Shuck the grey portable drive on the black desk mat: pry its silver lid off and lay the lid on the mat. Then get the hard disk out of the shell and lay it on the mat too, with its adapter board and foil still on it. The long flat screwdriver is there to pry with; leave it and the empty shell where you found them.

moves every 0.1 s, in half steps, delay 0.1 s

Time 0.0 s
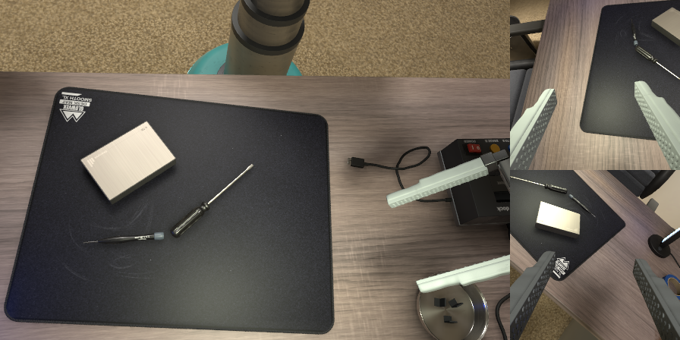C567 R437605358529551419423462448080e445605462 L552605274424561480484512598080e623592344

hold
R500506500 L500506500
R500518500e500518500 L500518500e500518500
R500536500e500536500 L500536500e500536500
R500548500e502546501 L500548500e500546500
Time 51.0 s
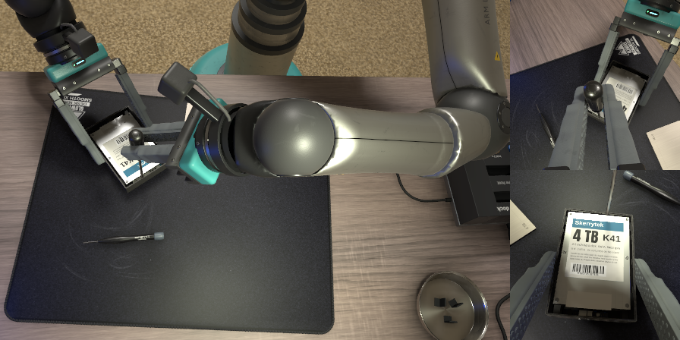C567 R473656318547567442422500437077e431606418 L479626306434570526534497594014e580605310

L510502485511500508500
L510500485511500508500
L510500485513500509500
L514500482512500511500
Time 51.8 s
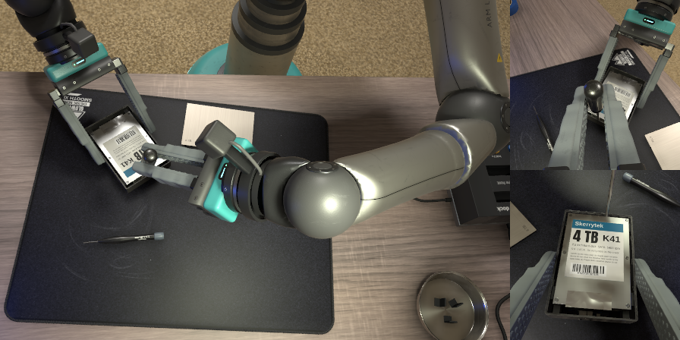C567 R473655318547567442422500437078e431606418 L483627302425555538536486592014e584609313

L517500475514498512500
L517500475514498512500
R495532509 L517500475515498510500
L517502475515498510500
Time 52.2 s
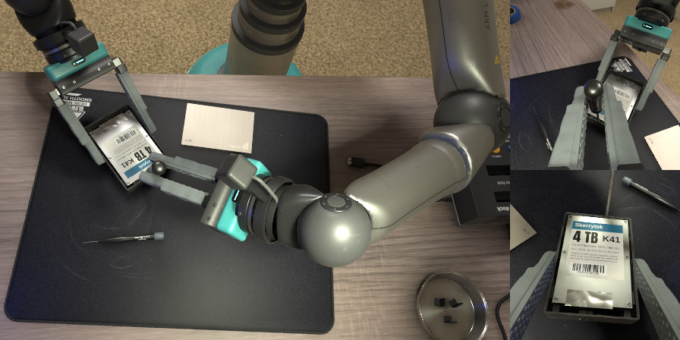C567 R473655318547566442422499437078e431606418 L485627299421545542537481591014e585611314

L516502477513500509500
L515500481509500505500
L506494489502498496500
L499490497493498492500
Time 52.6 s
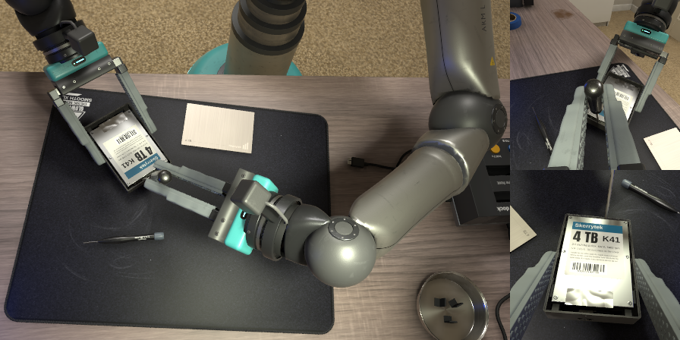C567 R473654317547566441423499437078e431606418 L486627298419539545538477589014e584613315

L496488503489500490500
L495488506486500488500
L494488508485498485500
L493490510485498485500
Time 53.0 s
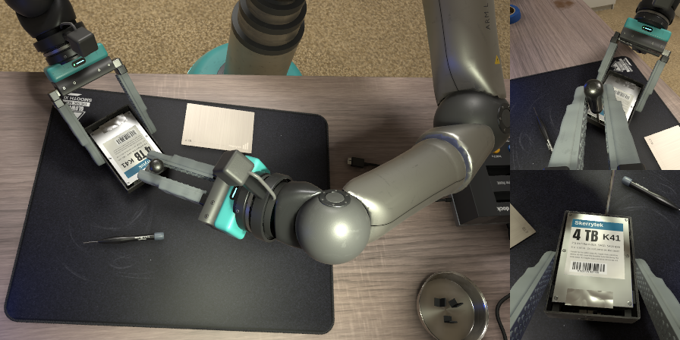C567 R473656318547565441422499437078e431606418 L484626300423549540537483591014e585611314

L493490510485500485500
L492490511484500487500
L489490512484500487500
L489490512485498485500
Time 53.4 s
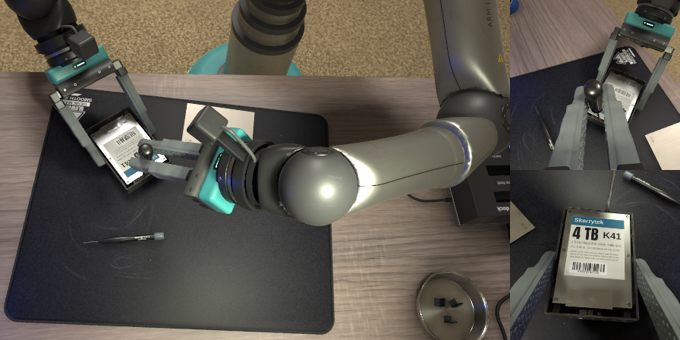C567 R473657318547566441422499437078e431607418 L482626303427559535535489593014e583608312

L488490514485498485500
L490496515486500488500
L494498508490502493500
hold
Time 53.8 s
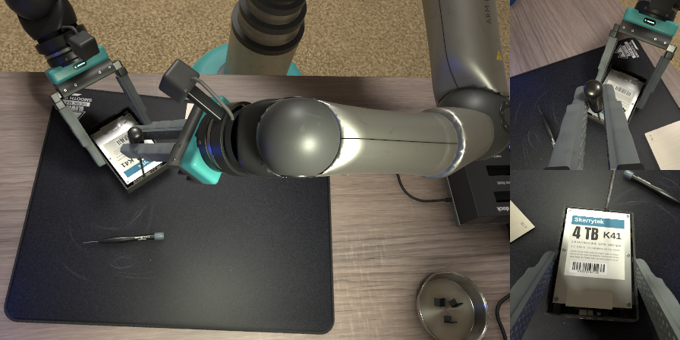C567 R473657318547566442422499437078e431607418 L479624306434570526534497594014e580604310

hold
hold
R496518507 L502504496500498500500
R496522507 L505508496500496500500
L505512494
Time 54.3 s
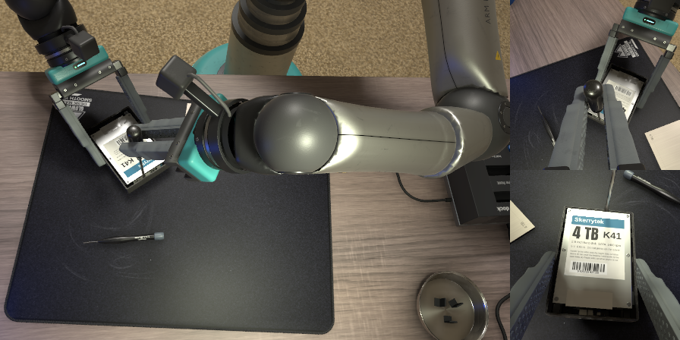C567 R473657318547566442422499437078e431607418 L479624306434570527534497594014e579604310

L504514493500500500500
L504514493502500501500
L504512493
hold
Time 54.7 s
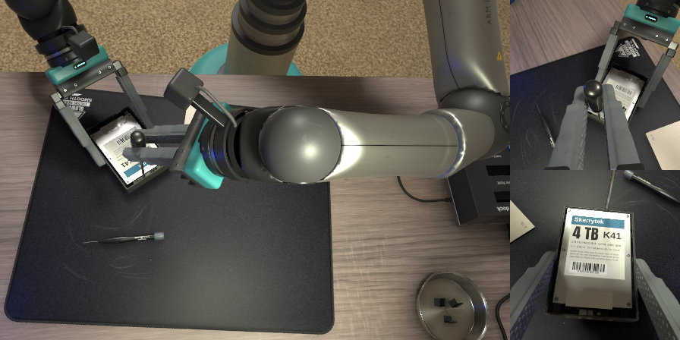C567 R473657318547566442422499437078e431607418 L480626306432568527534496594014e581606310

L503512495500500500500
L506510489504500505500
L511508483511500508500
L514506478517500511500
